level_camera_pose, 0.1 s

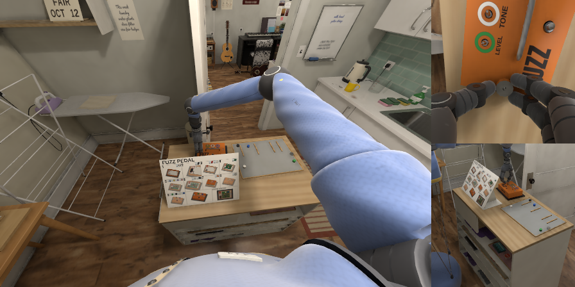R -122 787 693, 1 100 0, 14 0 -99, 20, tips 0 -23 175, 15 20 177, -15 19 177. Base. Camera 868, 0 73 68, 100 0 0
R469697423501600500514500401020t500500500i500500500m500500500 B500500500

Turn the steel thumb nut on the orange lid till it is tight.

R469697423500600500555500416014t500505499i500496499m500497499
